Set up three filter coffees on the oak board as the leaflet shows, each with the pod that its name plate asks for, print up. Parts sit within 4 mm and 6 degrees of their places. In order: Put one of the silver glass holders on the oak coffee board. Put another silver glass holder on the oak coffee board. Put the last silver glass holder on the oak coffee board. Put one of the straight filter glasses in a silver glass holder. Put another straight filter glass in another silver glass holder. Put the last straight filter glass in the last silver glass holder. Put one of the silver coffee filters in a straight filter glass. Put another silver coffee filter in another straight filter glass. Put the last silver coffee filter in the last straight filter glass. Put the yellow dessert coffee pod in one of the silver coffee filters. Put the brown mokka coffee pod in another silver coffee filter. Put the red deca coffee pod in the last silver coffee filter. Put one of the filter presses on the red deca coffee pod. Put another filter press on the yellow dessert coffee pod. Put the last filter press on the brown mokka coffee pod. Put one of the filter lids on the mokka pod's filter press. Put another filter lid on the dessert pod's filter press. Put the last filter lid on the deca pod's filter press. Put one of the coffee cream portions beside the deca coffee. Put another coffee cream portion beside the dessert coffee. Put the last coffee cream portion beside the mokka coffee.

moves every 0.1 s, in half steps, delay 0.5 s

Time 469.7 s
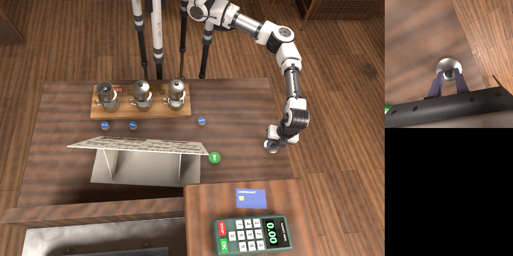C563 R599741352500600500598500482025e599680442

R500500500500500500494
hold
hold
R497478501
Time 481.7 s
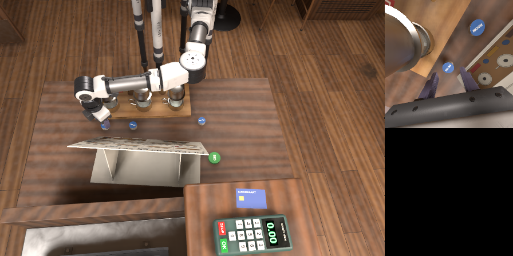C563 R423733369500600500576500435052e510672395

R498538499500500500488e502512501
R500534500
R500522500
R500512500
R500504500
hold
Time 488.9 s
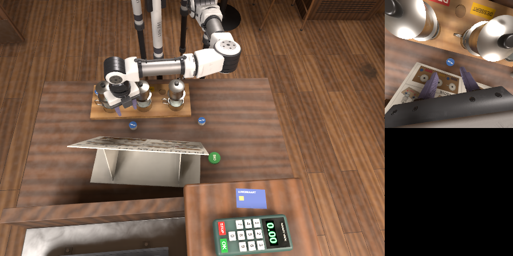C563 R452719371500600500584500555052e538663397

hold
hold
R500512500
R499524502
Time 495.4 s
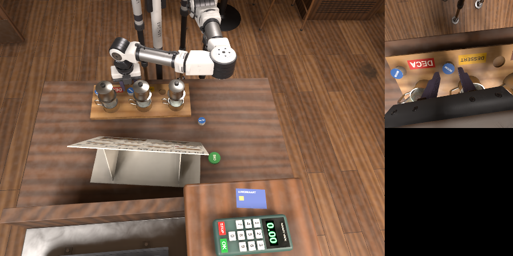C563 R446729411500600500598500521043e535664397

R559458453
R574486443
R588506435e577520526
R600522433e583526531
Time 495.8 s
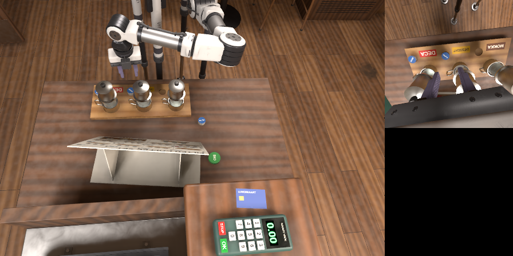C563 R450704408500600500598500521043e540652400

R610530436e587532538
R617538447e589536546
R621542456
R622546468
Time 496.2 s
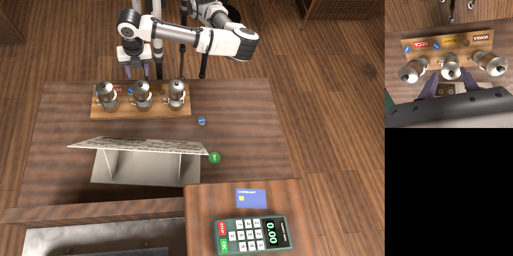C563 R465694397499600500598501521052e556652406

R622550475499500497500
R620558483
R612568485e566540570
R592584488
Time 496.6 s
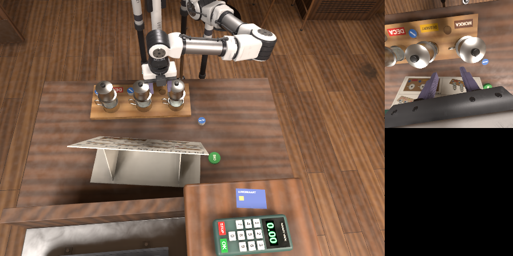C563 R485700386499600500598501521052e570658412

R569594491
R539584497
R517564498
R503534499
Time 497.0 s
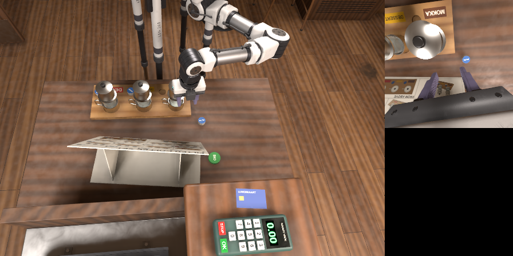C563 R510710380500600500598500520052e587668425

hold
hold
hold
R497512501
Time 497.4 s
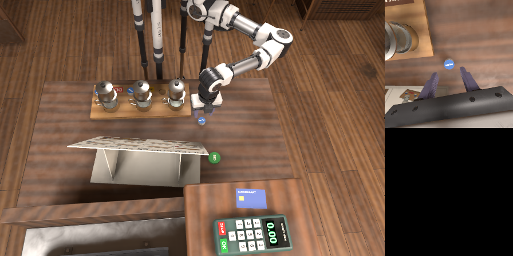C563 R525728379500600500598500520052e595678435

R497524501e498506499
R497534501e498508499
R498538499500500500488
R498534499
R498522499
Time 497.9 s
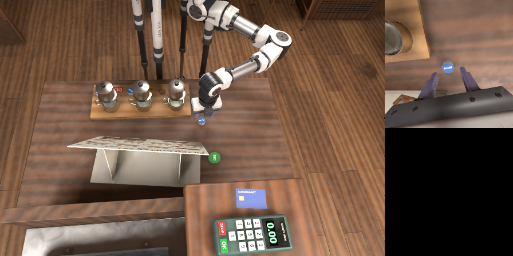C563 R525733379500600500598500520052e595680436

R500510500
R500504500
hold
R500500500500500500484
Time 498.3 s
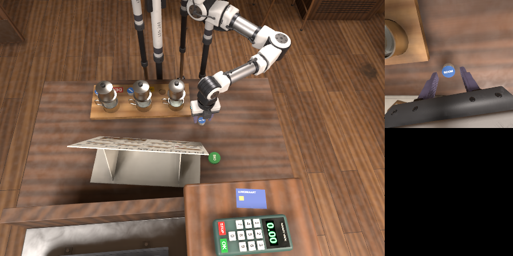C563 R525739379500600500598500520052e595683436

hold
hold
hold
hold
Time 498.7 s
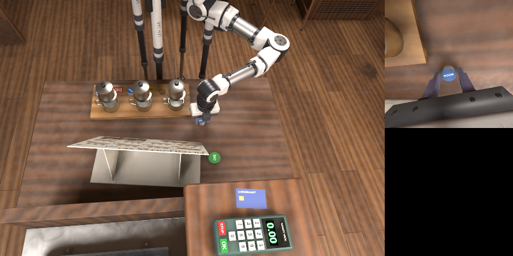C563 R525742379500600500598500520040e595684436

hold
R499478502
R499452506
R498428520
R496420539e509458512
R492422567
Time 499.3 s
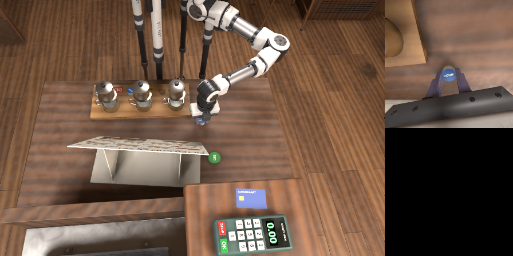C563 R525742379500600500598500520031e595684436

R488434590
R484450606e521474540
R476462608e516472532
R457468600
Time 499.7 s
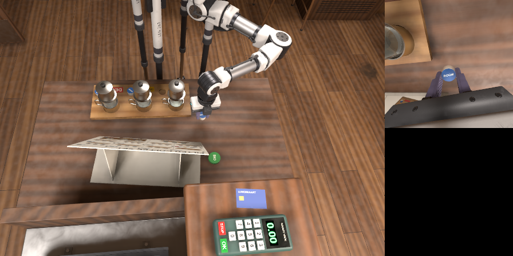C563 R524731381500600500598500520031e596681436

R435470583
R413476556
R398482530
R389494509
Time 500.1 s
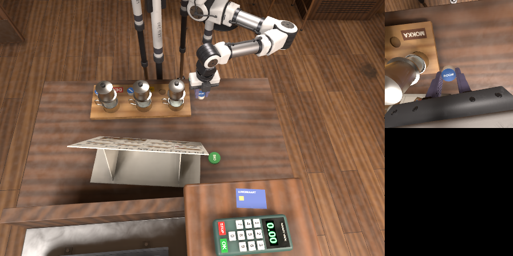C563 R522718400500600499598500520031e599673443

R390506495
R406528491
R429548492
R451572493
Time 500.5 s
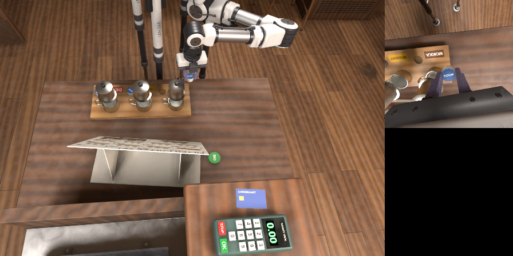C563 R505712416501600500598499521031e592665432

R468584496e472534473
R483576497e486530485
R494556499
R500530500
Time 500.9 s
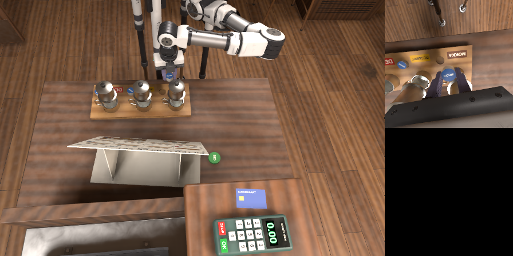C563 R485717415501600500598499521031e575662415

hold
hold
R500500500
R500502500
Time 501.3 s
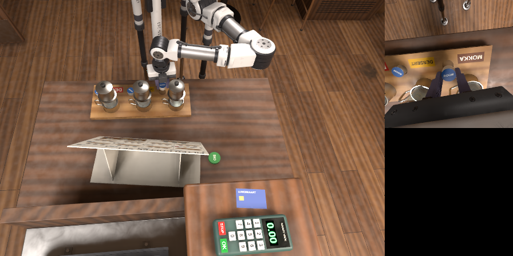C563 R481732414501600500598499520031e571669411

R498514499
R497524501
R497526501
R500522500
R500512500
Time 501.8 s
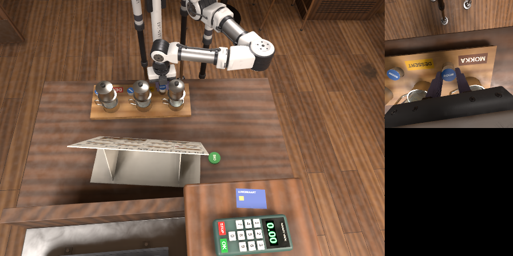C563 R481734414500600500598500520031e571669411

hold
R500500500
hold
R500500500500498500513
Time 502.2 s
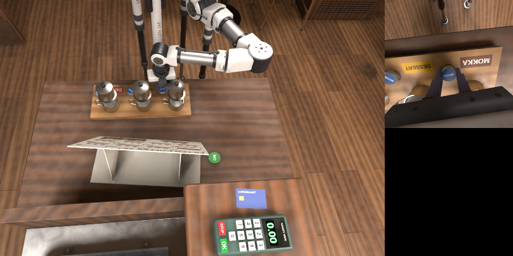C563 R481738414500600500598500520031e570672410

hold
R500500500500500500500
hold
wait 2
R500496500
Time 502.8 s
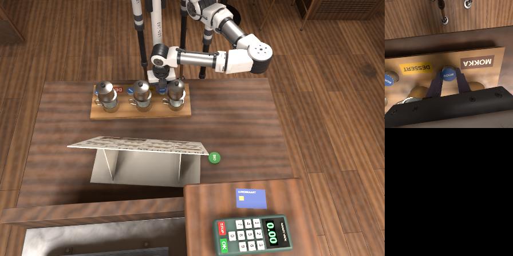C563 R481739414500600500598500521031e570673410

R500478500
R501456503
R499430513e504460505
R497410521e500450504
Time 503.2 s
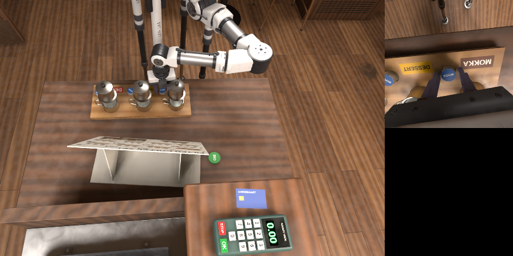C563 R481739414500600500598500521044e570673410

R497396530e497444505
R496392535e494444506
R497390537e489442507
R497390537500500500536e488444509
